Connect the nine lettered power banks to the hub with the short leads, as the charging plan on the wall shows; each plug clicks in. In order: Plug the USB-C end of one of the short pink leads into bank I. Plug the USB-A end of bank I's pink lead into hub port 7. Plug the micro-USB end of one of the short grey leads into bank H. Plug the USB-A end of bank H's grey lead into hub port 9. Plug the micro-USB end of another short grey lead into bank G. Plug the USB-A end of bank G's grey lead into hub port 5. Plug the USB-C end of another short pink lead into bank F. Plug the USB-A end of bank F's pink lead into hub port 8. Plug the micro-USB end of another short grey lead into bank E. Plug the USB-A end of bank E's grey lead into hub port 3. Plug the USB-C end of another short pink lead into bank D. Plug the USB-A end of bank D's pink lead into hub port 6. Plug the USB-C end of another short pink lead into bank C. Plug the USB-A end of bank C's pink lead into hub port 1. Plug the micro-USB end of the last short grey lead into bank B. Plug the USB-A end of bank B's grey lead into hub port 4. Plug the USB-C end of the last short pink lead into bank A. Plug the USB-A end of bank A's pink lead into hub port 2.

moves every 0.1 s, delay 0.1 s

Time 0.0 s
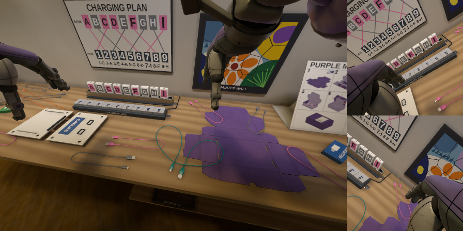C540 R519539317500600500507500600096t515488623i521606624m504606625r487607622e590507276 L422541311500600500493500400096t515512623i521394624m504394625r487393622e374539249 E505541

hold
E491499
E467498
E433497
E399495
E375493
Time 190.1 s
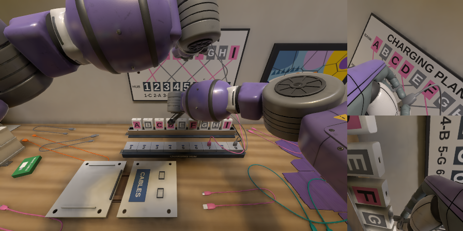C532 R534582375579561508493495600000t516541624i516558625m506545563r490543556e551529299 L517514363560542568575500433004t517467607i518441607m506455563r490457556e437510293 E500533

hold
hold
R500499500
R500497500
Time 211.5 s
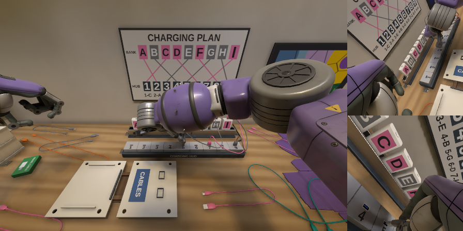C532 R507592347553585496516495599000t514535625i517552626m506545562r490543555e543524298 L412550315500600500440500420015t517474607i517432608m506457574r490460566e372533235 E500533

Rt503516496
hold
hold
hold
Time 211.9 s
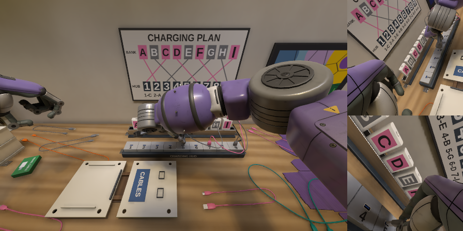C532 R507593347553585496516495598000t514535626i516552626m506545562r490543555e543524298 L412550315500600500440500420015t517474607i517432608m506457574r490460566e372533235 E500533

hold
R501501500
R501502500
R500503500
R500503500
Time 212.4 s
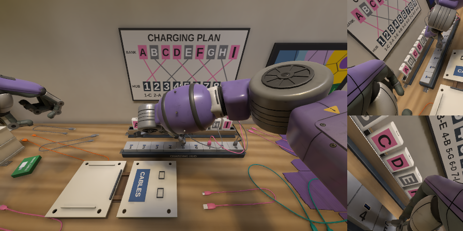C532 R507593347553585496516495599000t514535626i516552626m506545562r490543555e543525298 L412550315500600500440500420015t517474607i517432608m506457574r490460566e372533235 E500533

R500503500
hold
hold
R500501500
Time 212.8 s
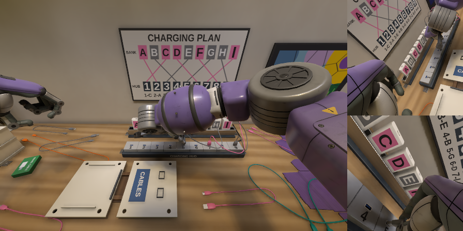C532 R507594347553585496516494598000t514535626i516552626m506545562r490543555e543525298 L412550315500600500440500420015t517474607i517432608m506457574r490460566e372533235 E500533

R500499500
R500498500
hold
R499499499
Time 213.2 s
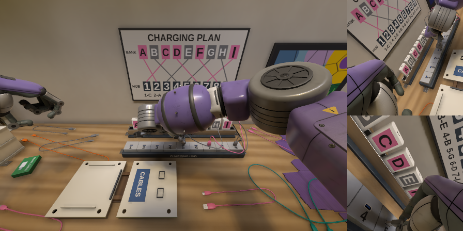C532 R507593347553585496516495599000t514535626i516552626m506545562r490543555e543525298 L412550315500600500440500420015t517474607i517432608m506457574r490460566e372533235 E500533

R499501499
hold
R501502500
R501502500
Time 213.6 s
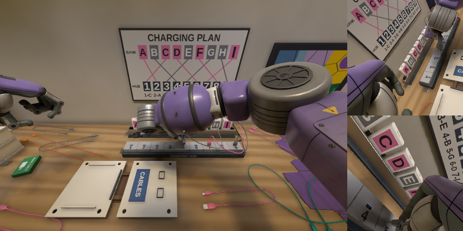C532 R506593347553585496516495599000t514535626i516552626m506545562r490543555e542525298 L412550315500600500440500420015t517474607i517432608m506457574r490460566e372533235 E500533

R500503500
hold
hold
hold
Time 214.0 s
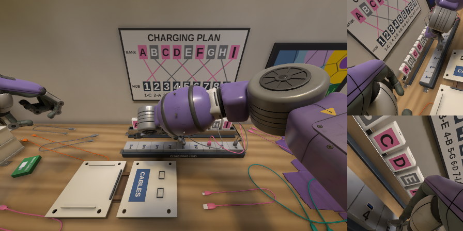C532 R506594347553585496516495599000t514535626i516552626m506545562r490543555e542525298 L412550315500600500440500420015t517474607i517432608m506457574r490460566e372533235 E500533

R501502500500500506500e509497500
R502504500500500512500
R502504500500500510500
R501502500
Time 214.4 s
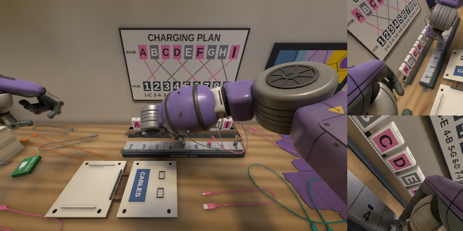C532 R507595347546589496517496599000t514535626i516552626m506545562r490543555e546525298 L412549315500600500440500420015t517474607i517432608m506457574r490460566e372533235 E500533

hold
hold
hold
Rt504519493i503485494m500500501r500500501
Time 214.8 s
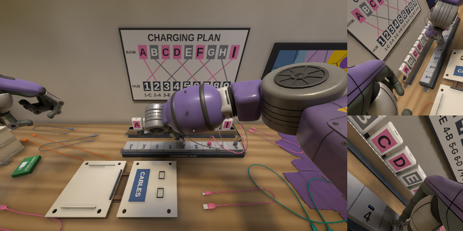C532 R507596347543590496517496599000t514535626i516552626m506545562r490543555e548525298 L412549315500600500440500420015t517474607i517432608m506457574r490460566e372533235 E500533

R500502500501501500500t505528488i505476489m500499502
R500504499504504500500t506535483i506468483
R499506498506508500500t504534484i505466482m500500501
R500507498506509500500m500501499
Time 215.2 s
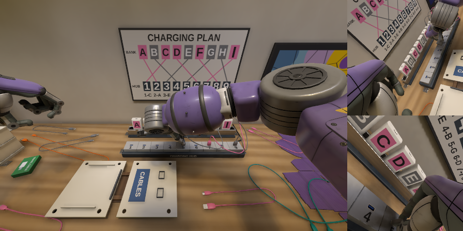C532 R507596347543590497519494598000t514537625i517553626m506544564r490543556e547525299 L412549315500600500440500420015t517474607i517432608m506457574r490460566e372533235 E500533

R500509499506510500500
R500511498505510499500
R500512498504510499500
R501513498504510499500
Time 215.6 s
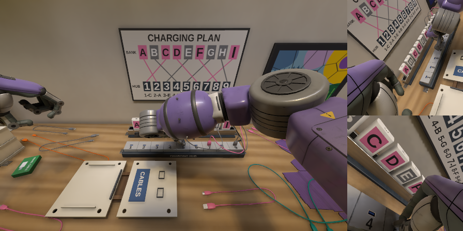C532 R506597347543590500532485593000t510538624i517553626m506545563r490543556e543528299 L412549315500600500440500420015t517474607i517432608m506457574r490460566e372533235 E500533

R501513497504510499500
R502514497503508499500
R502514497502507499500e490509500
R502514497500506499500e492506499
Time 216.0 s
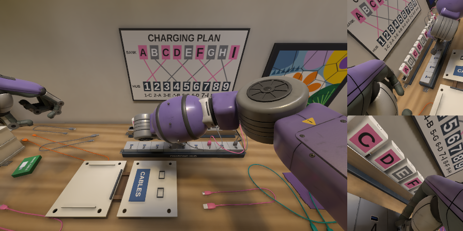C532 R506598347544590501544477587000t507541623i517553626m506545563r490543556e539531299 L412549315500600500440500420015t517474607i517432608m506457574r490460566e372533235 E500533

R502513497499502500500
R503508498495492501500
R503503499492483502500
R503502499494486501500
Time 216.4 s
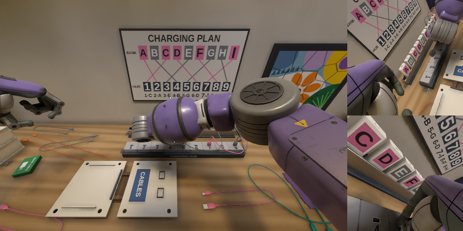C532 R506598347545589501544477587000t505542622i517554626m506545563r490543556e538531299 L412550315500600500440500420015t517474607i517432608m506457574r490460566e373533235 E500533

R502503499497493501500
hold
hold
R501501500497497500500t511527488i506469484r500500499
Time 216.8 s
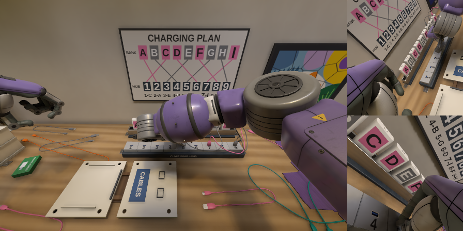C532 R506598347543590502533481592000t507541623i517554626m506545563r490543556e542528299 L412550315500600500440500420015t517474607i517432608m506457574r490460566e372533235 E500533

R500499500496495500500t510523491i504473487
R500499500497495500500t509516494i503480491m500499502r500499502
Rt508503499i500497498m500498507r500499505
Rt507494501i498506499m500499507r500498510
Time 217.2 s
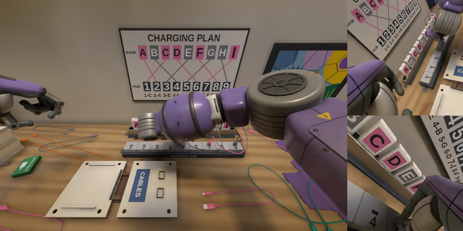C532 R506598346543590501529485594000t508540623i517554626m506545563r490543556e543528299 L412550315500600500440500420015t517474607i517432608m506457574r490460566e372533235 E500533

Rt507493501i498507499m500498508r500498509
Rt507493501i499506499m500500503r500499508
Rm500500503r500500506
Rt500499500i500501500m500501503
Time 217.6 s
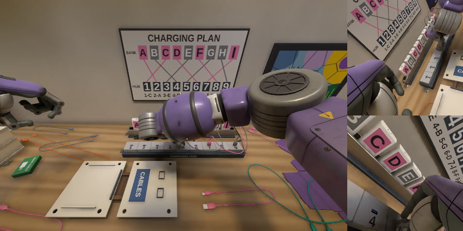C532 R506597346543590502528485595003t515533625i516560625m506543572r490540565e544527299 L412550315500600500440500420015t517474607i517432608m506457574r490460566e372533235 E500533

Rt499498500i500503501m500500504
R500500500t499496500i500505501r500500501
R498497500499499499500t499496500
R496494500498496496500m499501501r500500499
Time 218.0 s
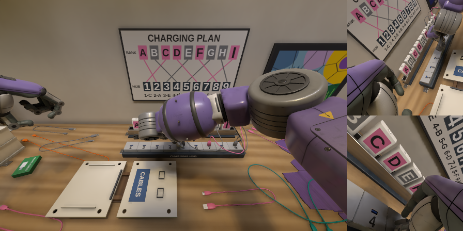C532 R506597346543590502528485595008t516530625i516564626m507543575r490540569e544527299 L412550315500600500440500420015t517474607i517432608m506457574r490460566e372533235 E500533

R494491500497492492500m499501500
R494490500496487488500m500500499r500500498
R494491500495486487500m500500498r500500498
R495493500496488489500
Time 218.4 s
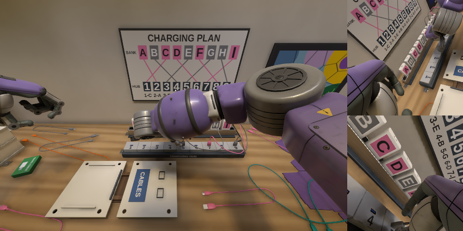C532 R504594346552585503516486598013t515528625i516566626m506544576r490540568e541525298 L412550315500600500440500420015t517474607i517432608m506457574r490460566e372533235 E500533

R497495500497491492500e491491498
R499497500499495496500e494494499
R499499500
R500500500500500500500
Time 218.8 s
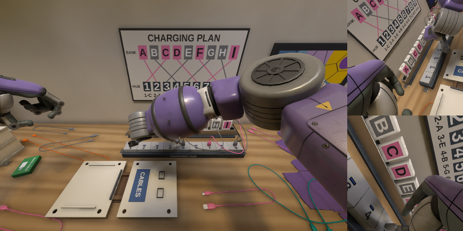C532 R503591347561579507501489599013t515528625i516566626m506544574r490540566e538522298 L412550315500600500440500420015t517474607i517432608m506457574r490460566e372533235 E500533

hold
R500499500
R498491500
R497480499
R497463499
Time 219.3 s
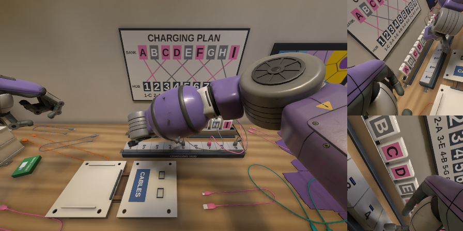C532 R503590346561579507501489599013t515528625i516566626m506544574r490540566e538521297 L412550315500600500440500420015t517474607i517432608m506457574r490460566e372533235 E500533

R498448500
R500440500e506466490
R505442499t500499500i499501500e508467489 L501500501t500499500
R518454497500502500500e518473490 L506502507t500497499i500503499
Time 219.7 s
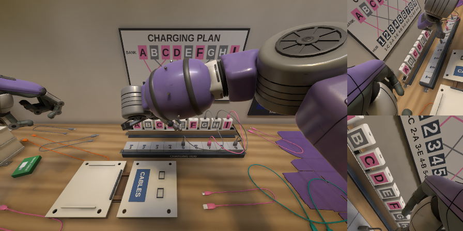C532 R502571346561579508501489599013t515528625i516566626m506544574r490540566e540511295 L412550315500600500440500420015t517474607i517432608m506457574r490460566e372533235 E500533

R534467496500503500500e531479491 L513504514t500498500i500502500
R550482494500504500500e542485491 L523507525t500497499i500503499
R559490493500505500500e550490489 L531508533t501495498i501505498m500500497r500500497
R562495492499505500500e554494486 L536510537t500501500i500501500m500500501r500500501e514497540
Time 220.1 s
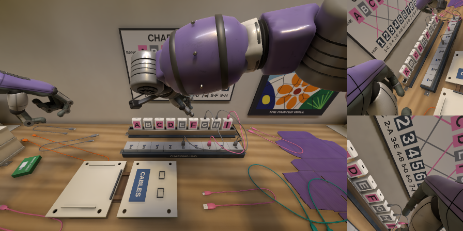C532 R514556345561579506505489599014t515527625i515567626m506544574r490540566e552502291 L416551321500600500440500420012t517472606i517434608m506457574r490460566e374533241 E500533

R564496491499505500500e553496483 L536510538t500501501i500499501m500500501r500500501e517496540
R562495491500505500500e550498480 L535509537
R562495491500506500500e549501477 L533510536
R563494491500506500500e548503474 L527508530
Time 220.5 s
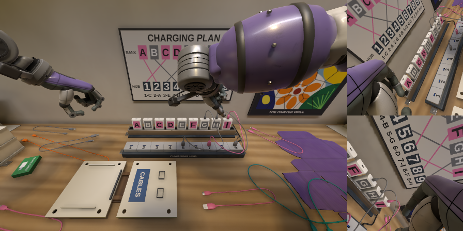C532 R540554341561579502511489599014t515527625i515567626m506544574r490540566e574500284 L431555336500600499440499420011t517472607i518435608m506457574r490460566e381531258 E500533

R563495491500506500500e548510473 L519506521
R563495491500505500500e547518472 L510502510
R561495491499505500500e544524472
R562494491500505500500e541526470
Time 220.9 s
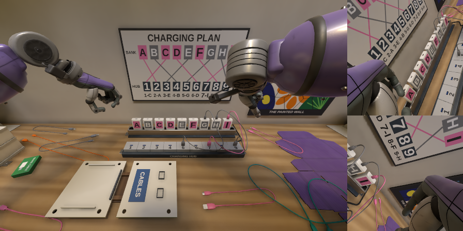C532 R562552338561579497518489598014t515527625i515567626m506544574r490540566e594504273 L439558345500600499440499420011t517472607i518434608m506457574r490460566e387532267 E500533

R560495491500505500500e535527471
R547497493500504499500e525520476
R533498495500503499500
R517498498
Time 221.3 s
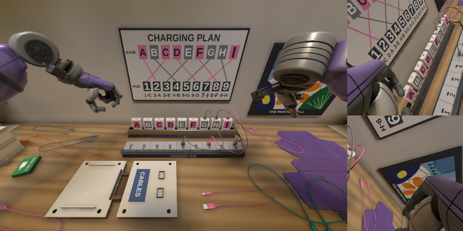C532 R589550334560580493525490596014t515527625i515567626m506544574r490540566e608514261 L439557345500600500440500420011t517472607i518434608m506457574r490460566e386531267 E500533

hold
hold
hold
B500499500
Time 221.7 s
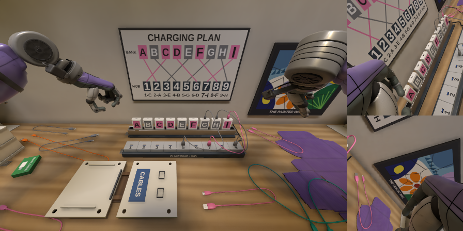C532 R594549333560579492526489596014t515527625i515567626m506544574r490540566e611515259 L439557345500600500440500420011t517472607i518434608m506457574r490460566e387531267 E500533

B500497499
B500495498
B500492498
B501488497
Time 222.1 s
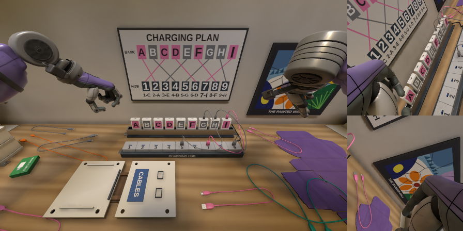C532 R593549333560579492526489596014t515527625i515567626m506544574r490540566e610515259 L439557345500600500440500420011t517472607i518434608m506457574r490460566e386531267 E500533

B501485496
B501483495
B501480494
B501478493
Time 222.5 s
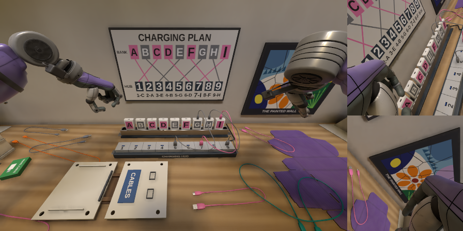C532 R593549333560579492526489596014t515527625i515567626m506544574r490540566e610515259 L439557345500600500440500420011t517472607i518434608m506457574r490460566e387531267 E500533

B501476493
B501473492
B502471492
B502468491
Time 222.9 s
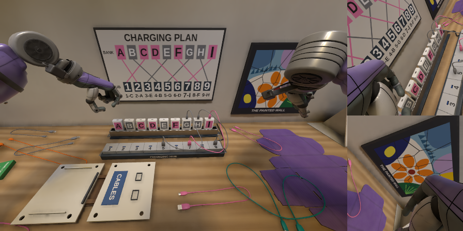C532 R593549333560579492526489596014t515527625i515567626m506544574r490540566e609515259 L439557345500600500440500420011t517472607i518434608m506457574r490460566e385531267 E500533

B502466490
B501465490
B501464489
B501462489
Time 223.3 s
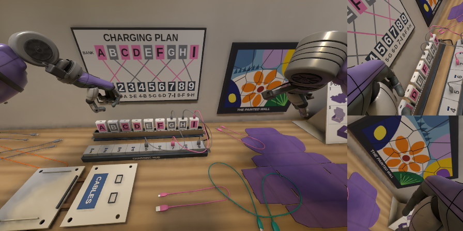C532 R593549333560579492526489596014t515527625i515567626m506544574r490540566e608515259 L439557345500600500440500420011t517472607i518434608m506457574r490460566e385531267 E500533

B502460488
B502459488
B502459488
B502459488
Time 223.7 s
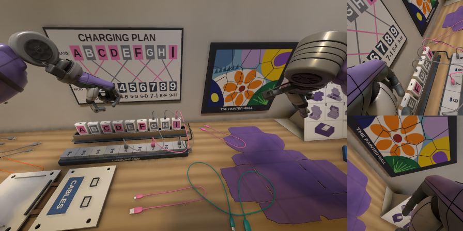C532 R593549333560579492526489596014t515527625i515567626m506544574r490540566e608515259 L439557345500600500440500420011t517472607i518434608m506457574r490460566e384531266 E500533

B502459488
B502458488
B502457488
B502458488
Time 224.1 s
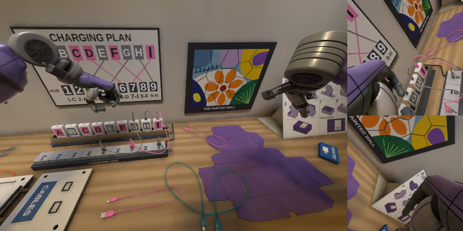C532 R593549333560579492526489596014t515527625i515567626m506544574r490540566e608515259 L439557345500600500440500420011t517472607i518434608m506457574r490460566e384531266 E500533

B502459488
B502459488
B502460488
B501461489
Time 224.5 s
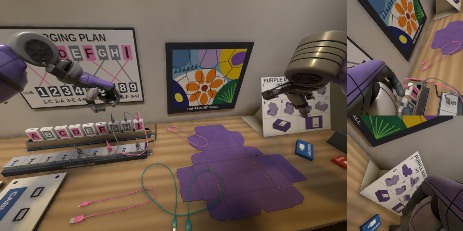C532 R593549333560579492526489596014t515527625i515567626m506544574r490540566e608515259 L439557345500600500440500420011t517472607i518434608m506457574r490460566e384531267 E500533

B501462489
B501464490
B502466490
B502467490
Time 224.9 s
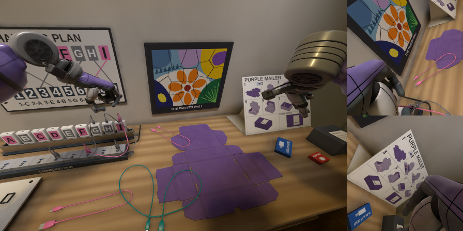C532 R593549333560579492526489596014t515527625i515567626m506544574r490540566e608515259 L439557345500600500440500420011t517472607i518434608m506457574r490460566e384531267 E500533

B502469491
B501471491
B501473492
B501476493
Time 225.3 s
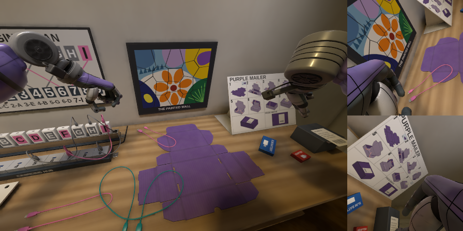C532 R593550333560579492526489596014t515527625i515567626m506544574r490540566e609515259 L439557345500600500440500420011t517472607i518434608m506457574r490460566e385531267 E500533

B501479494
B501481495
B501484495
B501486496
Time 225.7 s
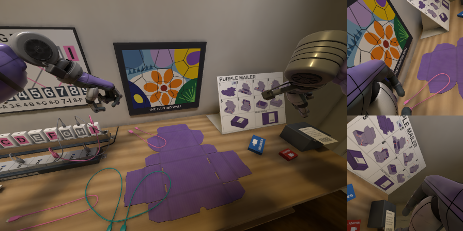C532 R593549333560579492526489596014t515527625i515567626m506544574r490540566e610515259 L439557345500600500440500420011t517472607i518434608m506457574r490460566e386531267 E500533

B501489497
B500492498
B500496499
hold
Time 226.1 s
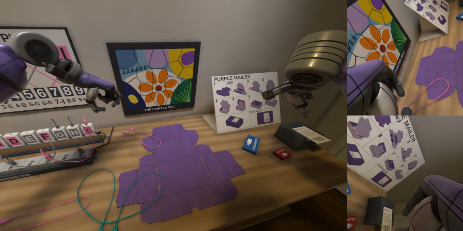C532 R593550333560579492526489596014t515527625i515567626m506544574r490540566e610515259 L439557345500600500440500420011t517472607i518434608m506457574r490460566e386531267 E500533

hold
hold
hold
L500501501
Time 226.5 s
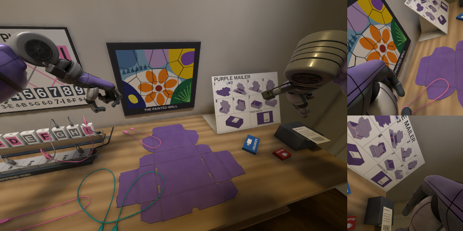C532 R593549333560579492526489596014t515527625i515567626m506544574r490540566e611515259 L439557345500600500440500420011t517472607i518434608m506457574r490460566e387531267 E500533

L498505507502500503500
L496512516505500506500
L494521527508500511500
L491528536511500514500
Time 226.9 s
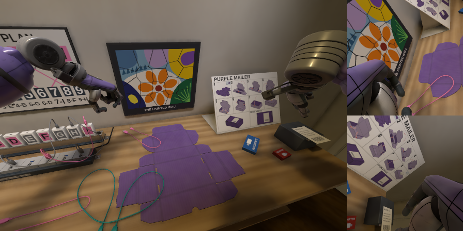C532 R593549333560579492526489596014t515527625i515567626m506544574r490540566e610515259 L438561350495600504440500420011t517472607i518434608m506457574r490460566e388532268 E500533

L489532541513500516500
L488534543514500517500
L489533543513501517500e516509516
L489534543513501517500
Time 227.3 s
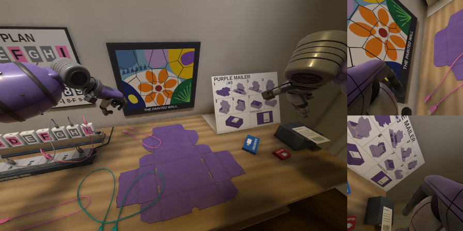C532 R593549333560579492526489596014t515527625i515567626m506544574r490540566e610515259 L433573367473594520440500420011t517472607i518434608m506457574r490460566e393536274 E500533

L490534538512500515500
L492535530510500512500
L494535518507500507500
L497534508504501503500
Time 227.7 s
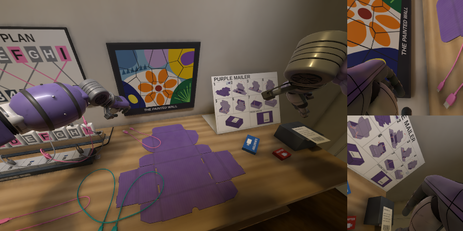C532 R593549333560579492526489596014t515527625i515567626m506544574r490540566e610515259 L428587382456583533439499421011t517472607i518434608m506457574r490460566e400541281 E500533

L499527502
L500519501501500501500
L500509500
hold
